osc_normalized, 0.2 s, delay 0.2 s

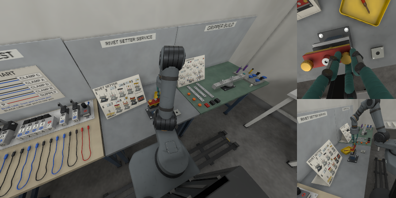R 489 -186 197, 0 0 -100, 50 -86 1, 26. Camera 11 138 823, 60 -26 -75, -40 -92 0

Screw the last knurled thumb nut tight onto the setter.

[0.000, 0.000, 0.000, -0.005, 0.004, -0.231, 0.36]
